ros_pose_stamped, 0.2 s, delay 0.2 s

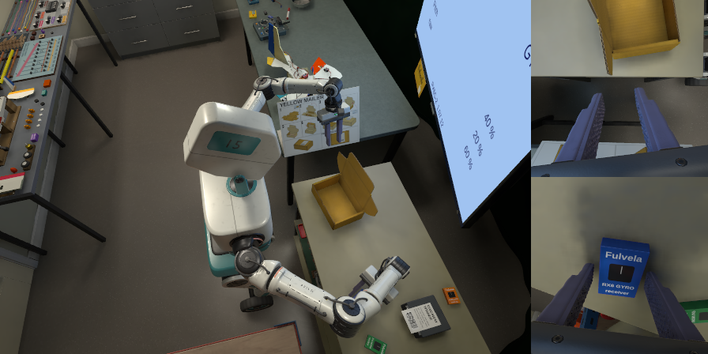R 420 -383 19, -41 -21 -89, 45 -89 0, 66. L 498 256 219, 4 -29 -96, -99 -16 1, 40. Base. Camera 106 -502 1303, 5 51 -86, 98 -20 -7
right_pose: {position: {x: 0.4205, y: -0.3829, z: 0.0188}, orientation: {x: 0.946, y: 0.223, z: -0.230, w: 0.054}}
right_gripper: {position: 0.0660}
left_pose: {position: {x: 0.4981, y: 0.2555, z: 0.2192}, orientation: {x: 0.752, y: -0.642, z: 0.110, w: 0.101}}
left_gripper: {position: 0.0400}
base: {forward: 0.0000, left: 0.0000, turn_left: 0.000}

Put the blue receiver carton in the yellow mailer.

right_pose: {position: {x: 0.4203, y: -0.3824, z: 0.0187}, orientation: {x: 0.947, y: 0.223, z: -0.227, w: 0.054}}
right_gripper: {position: 0.0623}
left_pose: {position: {x: 0.4981, y: 0.2556, z: 0.2188}, orientation: {x: 0.752, y: -0.642, z: 0.110, w: 0.101}}
